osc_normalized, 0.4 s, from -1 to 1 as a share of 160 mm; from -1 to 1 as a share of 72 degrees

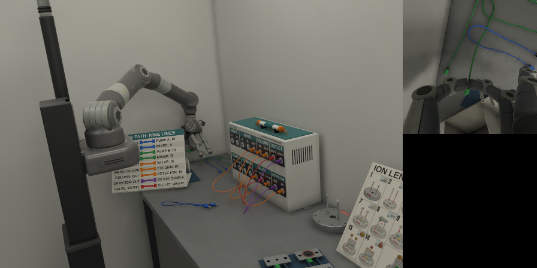R 575 468 93, -5 -2 -100, 29 -96 1, 0, tips 0 -15 157, 30 111 168, 0 7 160, -30 104 171. Base. Camera -118 -1414 689, 36 90 -25, 91 -39 -11

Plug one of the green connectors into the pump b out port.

[0.128, -0.053, 0.622, 0.020, -0.033, 0.193, 1.00, 0.000, 0.000, 0.000, 0.000, -0.031, 0.017, 0.000, 0.000, 0.000, 0.000, 0.011, -0.004, 0.000, 0.000, 0.000]
